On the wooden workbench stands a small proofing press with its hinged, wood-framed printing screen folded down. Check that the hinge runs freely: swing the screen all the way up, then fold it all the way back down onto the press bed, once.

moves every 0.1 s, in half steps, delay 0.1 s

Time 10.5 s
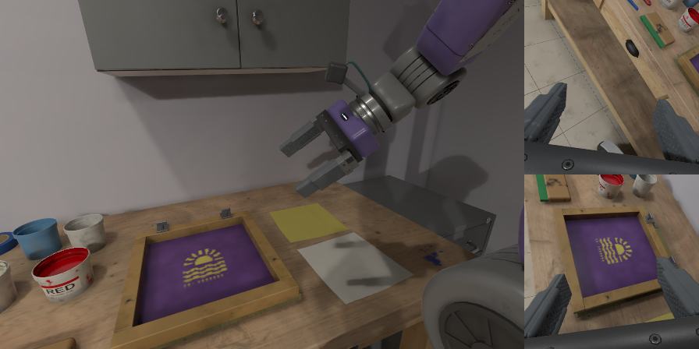C519 R509531354422561514485460591094e550457281 L481540208437563546536472589094e580462176

hold
L500498500
L500496500
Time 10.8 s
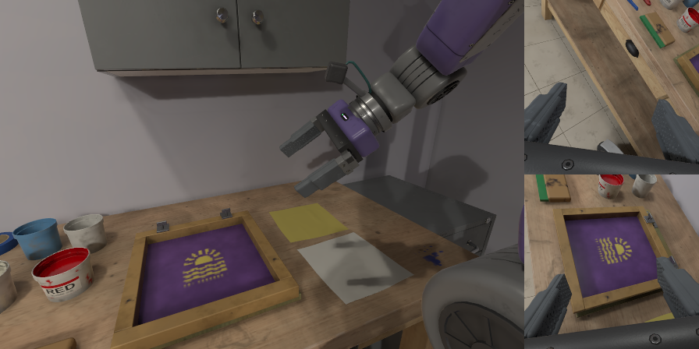C519 R509530354422561514485460591094e550457281 L481540208438563546536472589094e580462176

R500502500e501490507 L500490500e500490500
Re499482511 L500486500e497482500
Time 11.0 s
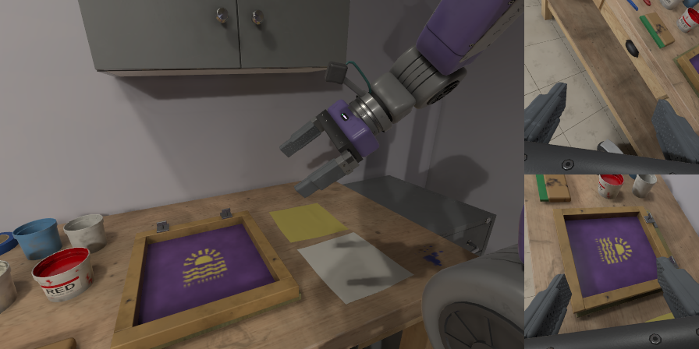C519 R509531354422561514485460591094e550457281 L481540208438563546536472589094e580462176

Re499478514 L500482500e497478500
Re498476517 L500478500e500476500
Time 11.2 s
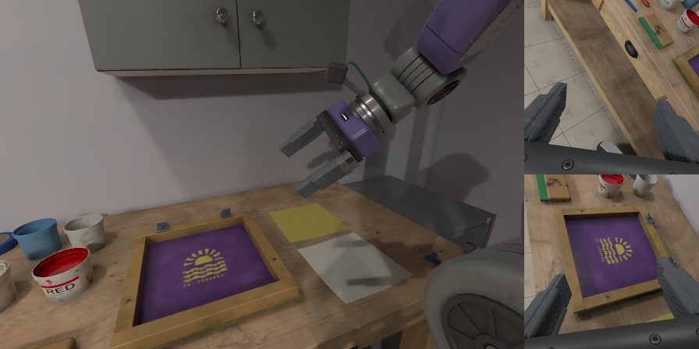C519 R509531354422561514485460591094e549455282 L481538208437563546537472589094e580460176

Re498472520 L500472500e500472500
Re496468524 L500470500e500468500
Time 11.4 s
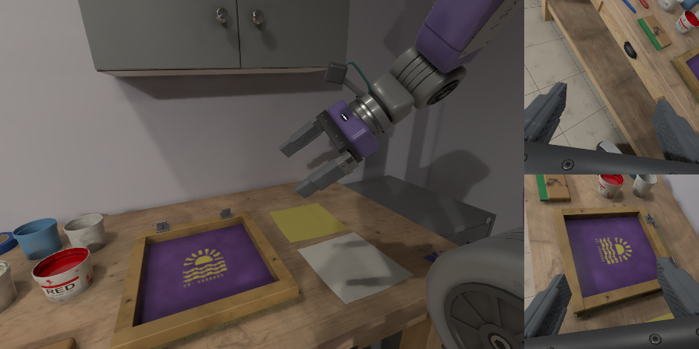C519 R509531354422561514485460591094e549453284 L481536208438563546536472589094e580458176

Re496466527 L500466500e500466500
Re495464532 L500464500e500462500
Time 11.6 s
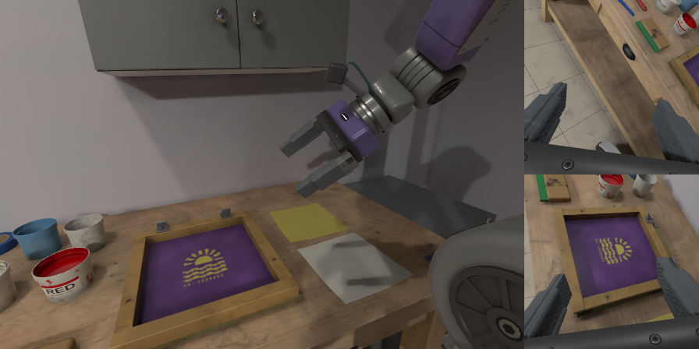C519 R509531354422561514485460591094e549450286 L481532208437563546536472589094e580454176

Re494462536 L500460500e500460500
Re490462539 L500458500e500458500
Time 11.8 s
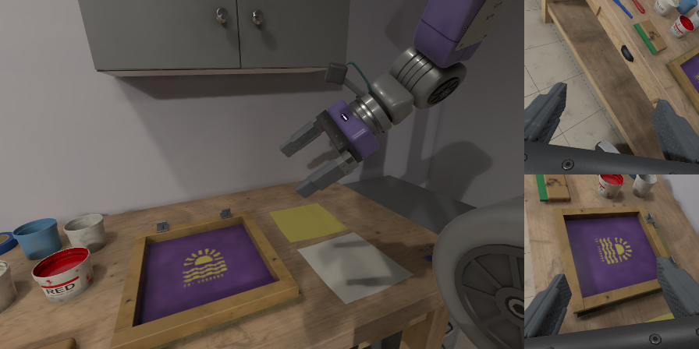C519 R509531354422561514485460591094e548446289 L481527208437563546536472589094e580450176

Re489462540 L500458500e500458500
Re489464543 L500456500e500458500
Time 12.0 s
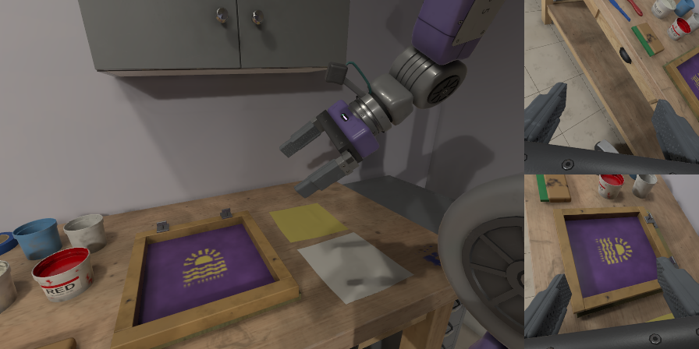C519 R509531354422561514485460591094e548442294 L481523208437563546536472589094e580446176

Re487466544 L500456500e502458499
Re486468545 L500454500e503458500
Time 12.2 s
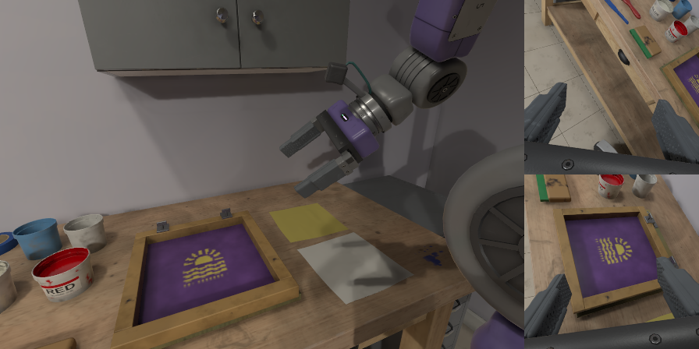C519 R509531354422561514485460591094e546438298 L481518208438563546536472589094e580441176

Re482470548 L500456500e501458502
Re481472549 L500456500e500458500
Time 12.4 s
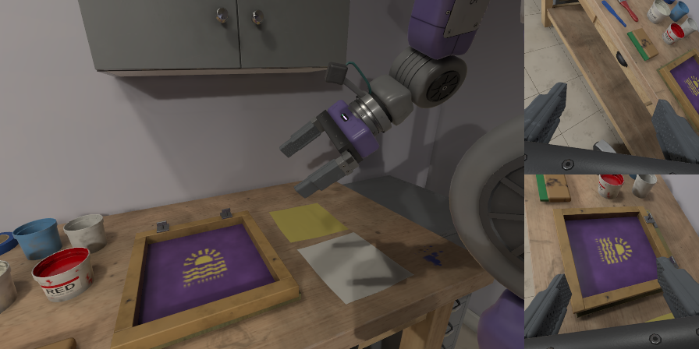C519 R509531354422561514485460591094e545434303 L481513208437563546536472589094e580437176

Re479474551 L498458501e500458500
Re479478551 L500460500e497458500
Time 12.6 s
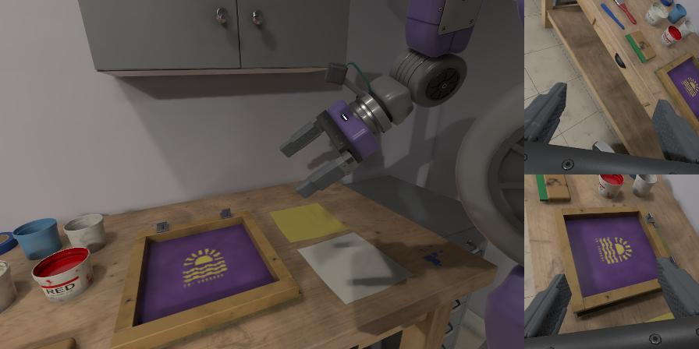C519 R509531354422561514485460591094e543431308 L481508208438563546536472589094e580432176

Re478480552 L500464500e497458500
Re477484550 L501466502e494458499
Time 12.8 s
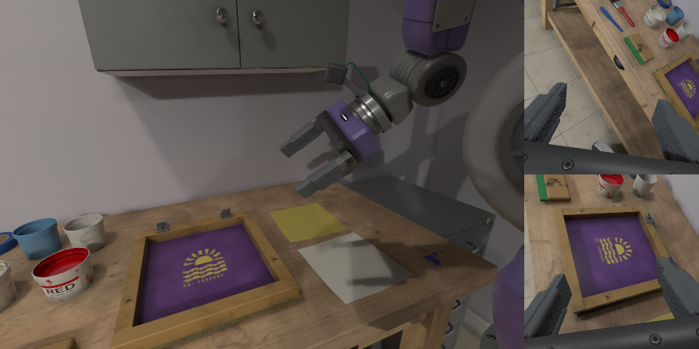C519 R509531354422561514485460591094e540429314 L481504208437563546536472589094e580428176

Re481488544 L500470500e497464500
Re485490533 L500474500e499472498
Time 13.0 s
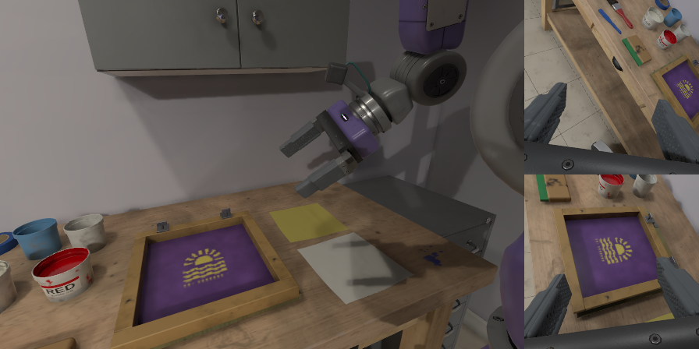C519 R509531354422561514485460591094e538427320 L481500208437563546536472589094e580423176

R500498500e487494526 L500476500e500478500
Re491494520 L500480500e500480500
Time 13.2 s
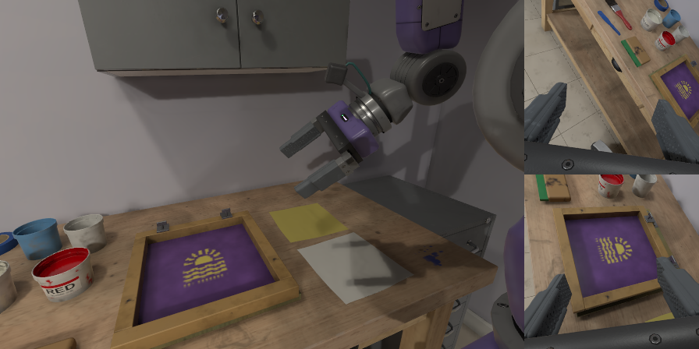C519 R509531354422561514485460591094e536426324 L481498208438563546537472589094e580420176

L499486498e500486500
L500490500e500490500
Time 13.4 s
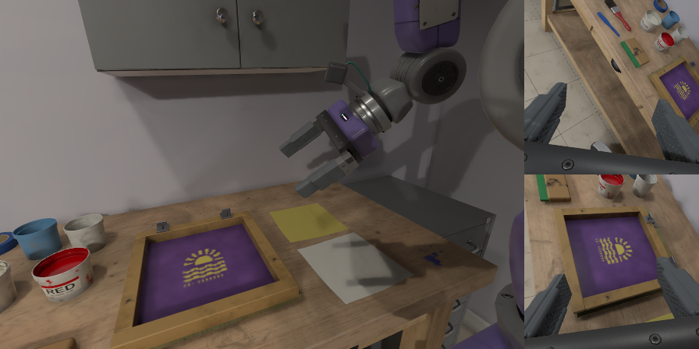C519 R509531354422561514485460591094e535425326 L481496208437563546537472589094e580418176

R500498500
hold
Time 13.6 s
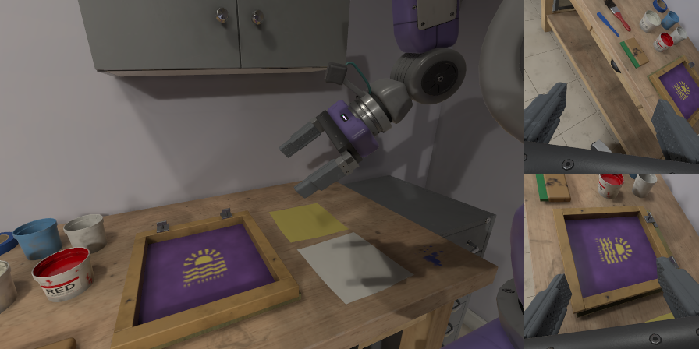C519 R509531354422561514485460591094e535425327 L481495208438563546536472589094e580417176

hold
hold
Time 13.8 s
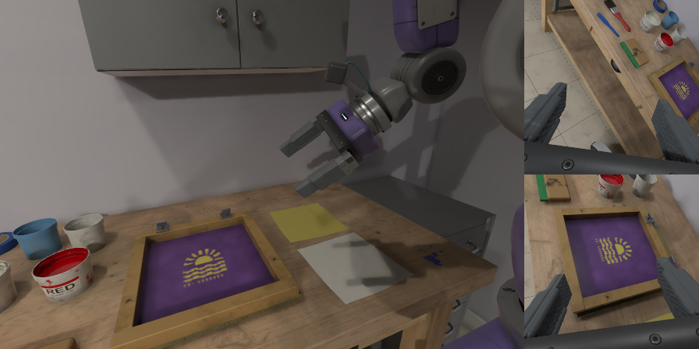C519 R509531354422561514485460591094e535425327 L481495208438563546536472589094e580417176

R500530503507498499500
R499560506513496500500
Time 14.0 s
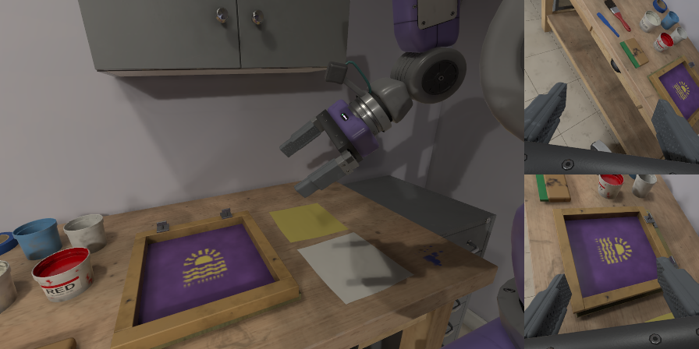C519 R509531354422561514485460590094e535425327 L481495208438563546536472589094e580417176

R498584507517496499500
R497592503520496499500
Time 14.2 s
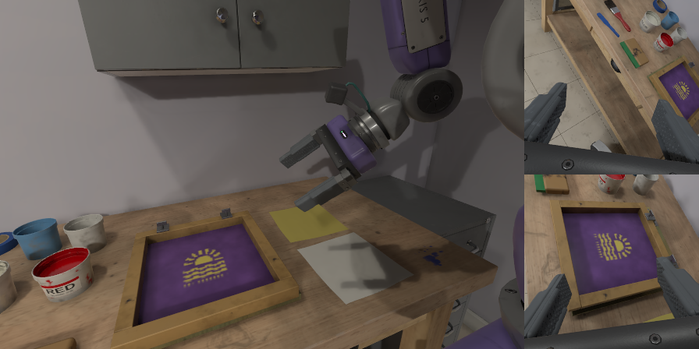C519 R509539355422560516483455588094e532431335 L481495208438563546536472589094e580417176

R495596488520496499500
R494594479522496498500
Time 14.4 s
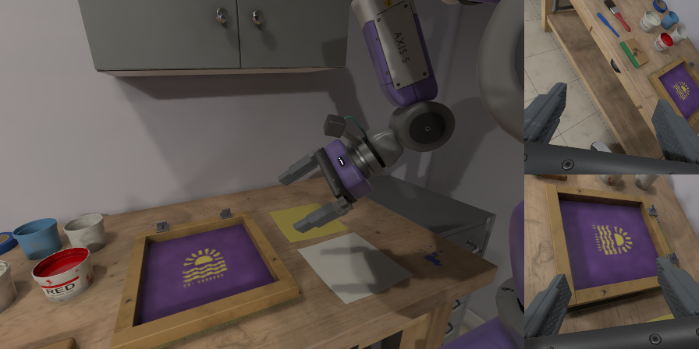C519 R509549354422559519482448584094e528442345 L481495208438563546536472589094e580417176

R493592472524494498500
R492588471524494498500
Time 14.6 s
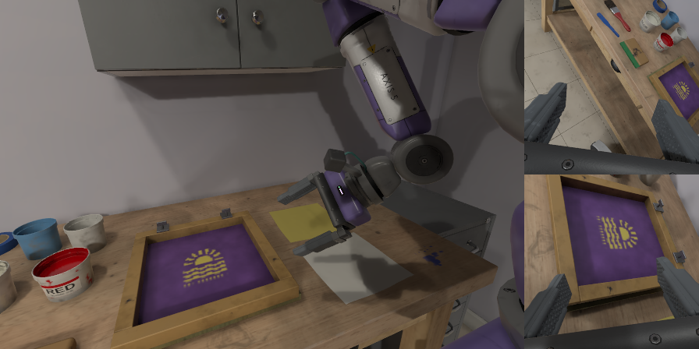C519 R508559352422558523480442579094e525455353 L481495208438563546536472589094e580417176

R493582475520494499500
R495574481517496499500
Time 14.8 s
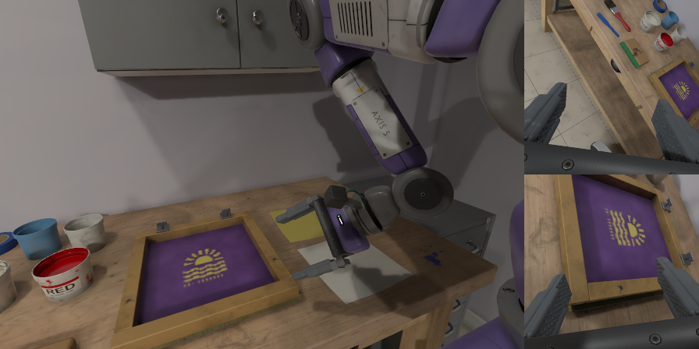C519 R507567350421556525479437574094e523469359 L481495208438563546536472589094e580417176

R496560485516496500500
R497546490513498500500
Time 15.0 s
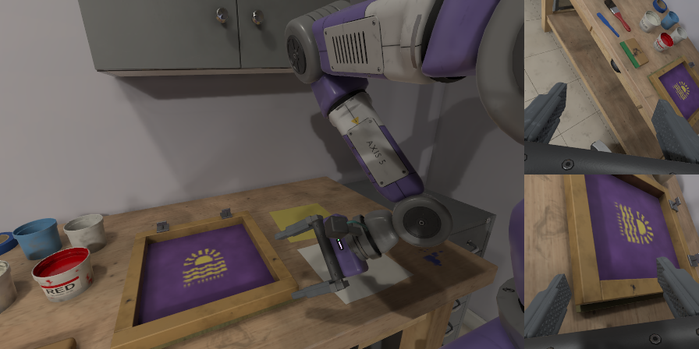C519 R506577347421554528477431569094e523481362 L481495208438563546536472589094e580417176

R498524494
R500508497502500499500
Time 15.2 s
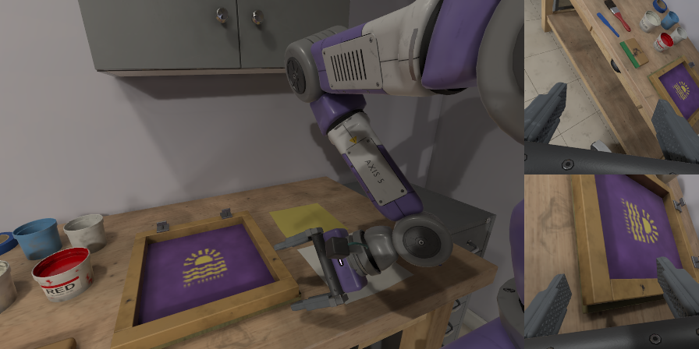C519 R506581346421553530477428565094e523489362 L481495208438563546536472589094e580417176

hold
R500500500
R500500503
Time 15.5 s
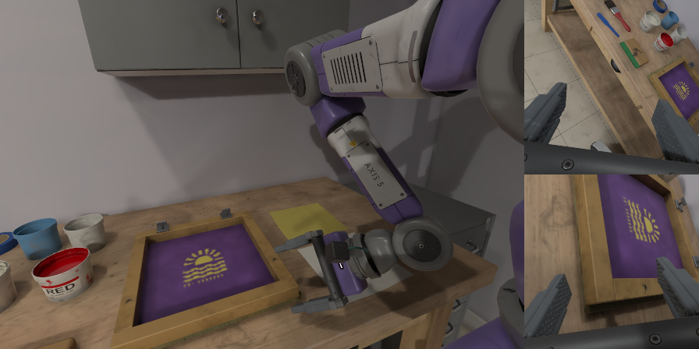C519 R506581346421553530476428565094e522490362 L481495208437563546536472589094e580417176

R498506510
R494512518
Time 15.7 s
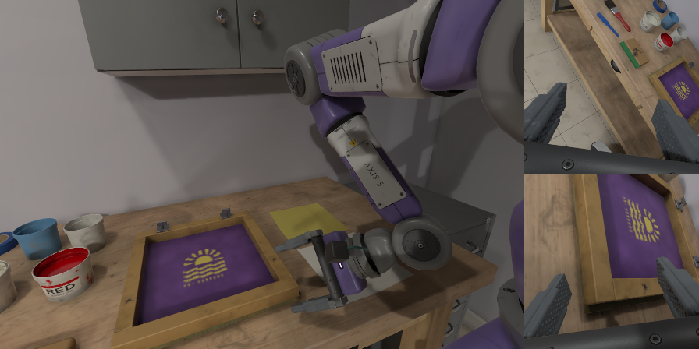C519 R506581346421553530476428565094e522490362 L481495208438563546536472589094e580417176

R491514520
R492514519
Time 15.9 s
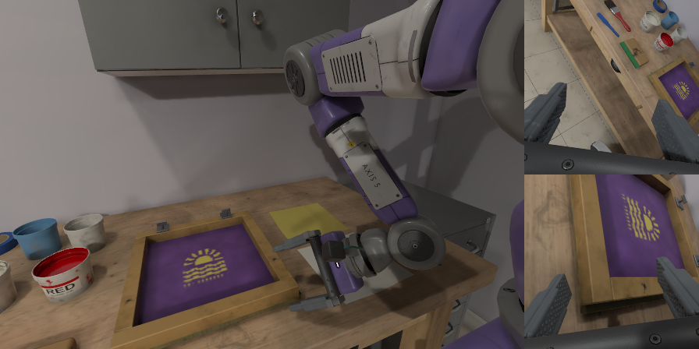C519 R505583349421553530476428565094e522490362 L481495208438563546536472589094e580417176

R494512515
R496506511499498498500
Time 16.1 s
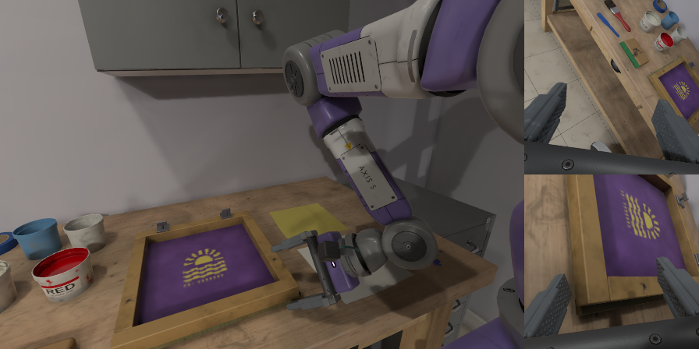C519 R504584351421553530476428565094e522490362 L481495208438563546536472589094e580417176

R498492507
R499478506
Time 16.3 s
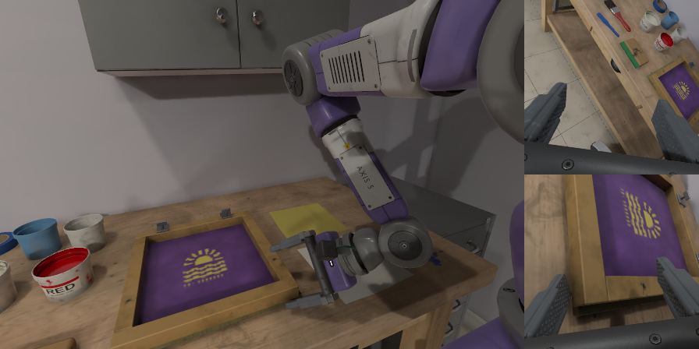C519 R504585352421554529475429565094e521490362 L481495208438563546536472589094e580417176

R498460507496502498500
R496444511492502496500
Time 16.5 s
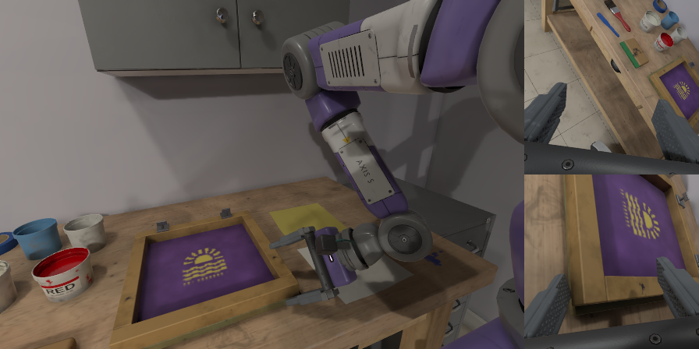C519 R504583352421554528475429566094e521488362 L481495208438563546536472589094e580417176

R492430519486502493500
R489420527482502491500
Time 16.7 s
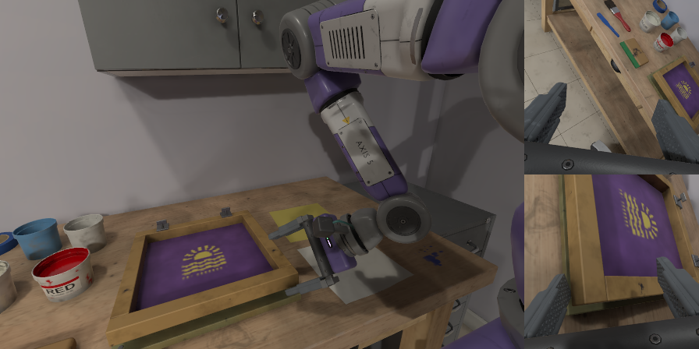C519 R504576352423558526474433570094e520480361 L481495208437563546536472589094e580417176

R487408534481504490500
R485400538486506489500
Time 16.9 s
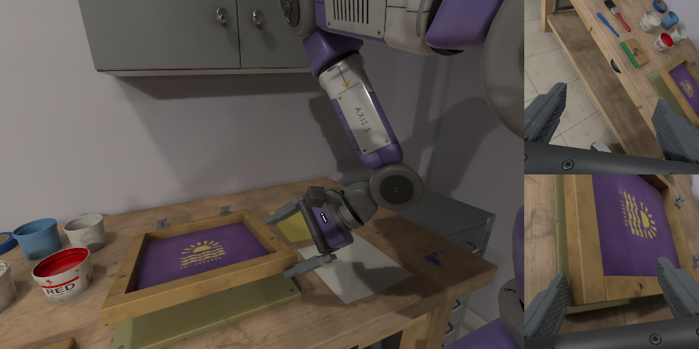C519 R503567355425563522471441575094e519466356 L481495208437563546536472589094e580417176

R481396544494506489500
R481394549501506492500
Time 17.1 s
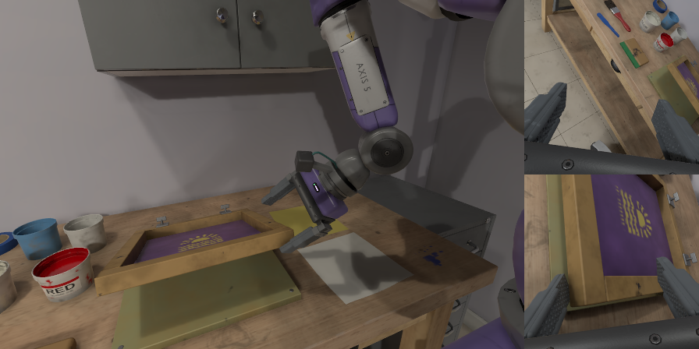C519 R501557358429568520470446579094e520449348 L481495208437563546536472589094e580417176

R479396553509508492500
R477400557513508494500
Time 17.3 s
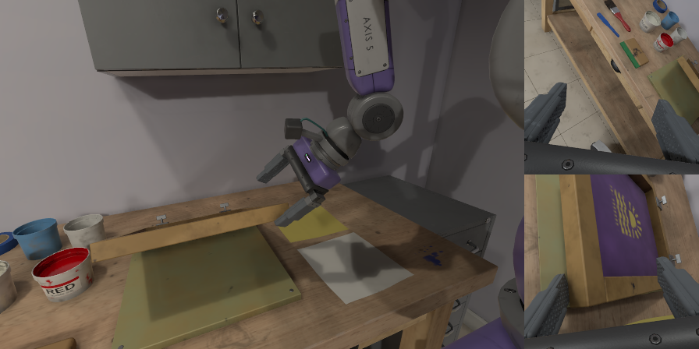C519 R499546363432570521470447579094e524436338 L481495208437563546536472589094e580417176

R475402564515508493500
R473406571516510495500
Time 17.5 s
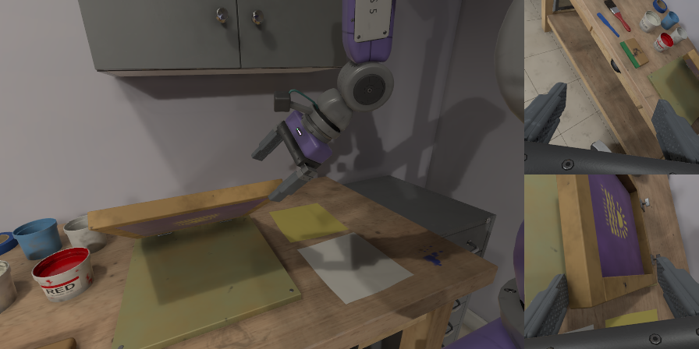C519 R497536369435571526471444577094e529426328 L481495208437563546536472589094e580417176

R471410575518510493500
R469416579518510493500
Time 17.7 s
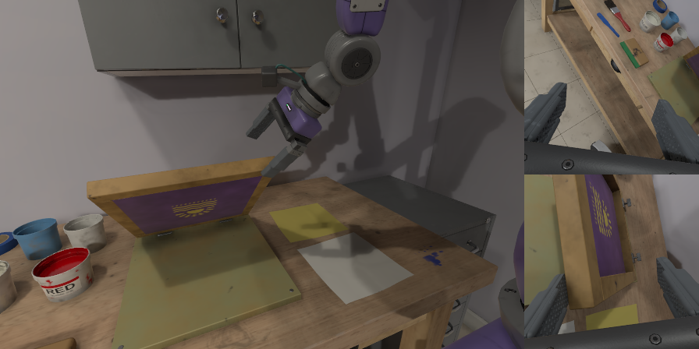C519 R494526376438571533472440575094e534421320 L481495208437563546536472589094e580417176

R466426588516510495500
R464440592512510493500
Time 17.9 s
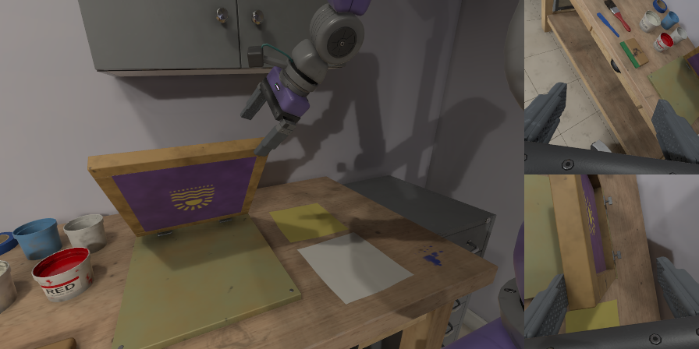C519 R492519383440571538473437573094e537419316 L481495208437563546536472589094e580417176

R462456599511510491500
R460474605508510491500
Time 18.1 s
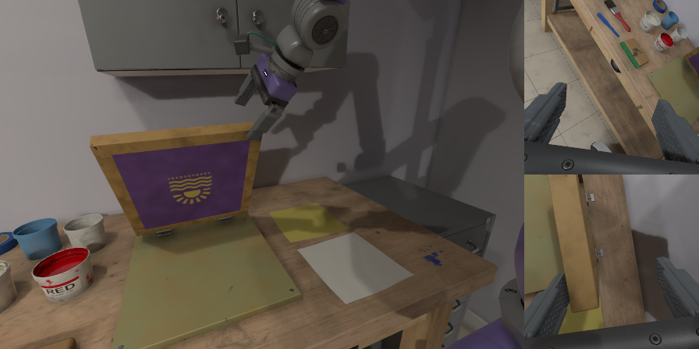C519 R487511395445571544473435571094e536419316 L481495208437563546536472589094e580417176

R459492608505510491500
R461506607502510490500
